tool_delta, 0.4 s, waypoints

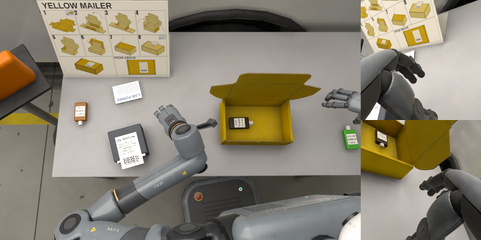R 565 888 263, -2 99 12, -82 -9 57, 96, tips 17 -13 122, 29 106 123, 6 107 125, -18 107 121. L -6 900 226, 8 100 2, 59 -3 -80, 64, tips 17 -7 124, 27 -86 124, 6 -87 125, -16 -87 121. Base. Camera 1014, 1 97 25, 100 -1 0

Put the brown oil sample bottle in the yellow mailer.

R500500500t500500500i501501500m500500500r500500500 L397393503503498455501t500500500i500500500m500500500r500501500 B500500500
